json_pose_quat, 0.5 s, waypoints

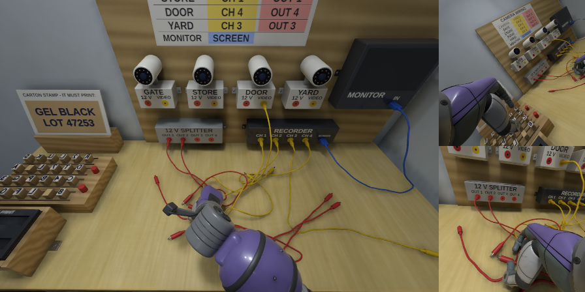R 460 67 7, 18 41 -89, 92 -40 0, 12, tips 18 27 106, 18 66 107, 6 43 74, -10 40 66. L 381 460 222, 35 -14 -93, -86 35 -38, 17, tips 15 -24 124, 16 -69 125, 6 -43 74, -10 -40 66. Base. Head 0 43. Camera 178 0 514, 74 0 -68, 0 -100 0
{"right": {"position": [0.460, 0.067, 0.007], "rotation": [0.126, -0.815, -0.531, -0.194], "gripper": 0.012, "thumb": [0.018, 0.027, 0.106], "index": [0.018, 0.066, 0.107], "middle": [0.006, 0.043, 0.074], "ring": [-0.010, 0.040, 0.066]}, "left": {"position": [0.381, 0.460, 0.222], "rotation": [0.109, -0.546, 0.815, -0.158], "gripper": 0.017, "thumb": [0.015, -0.024, 0.124], "index": [0.016, -0.069, 0.125], "middle": [0.006, -0.043, 0.074], "ring": [-0.010, -0.040, 0.066]}, "base": [0.000, 0.000, 0.000], "head": [-0.001, 0.742]}

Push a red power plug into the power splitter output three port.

{"right": {"position": [0.462, 0.072, -0.005], "rotation": [0.127, -0.815, -0.531, -0.195], "gripper": 0.013, "ring": [-0.010, 0.040, 0.067]}, "left": {"thumb": [0.015, -0.025, 0.124], "index": [0.015, -0.069, 0.125], "ring": [-0.010, -0.040, 0.067]}}
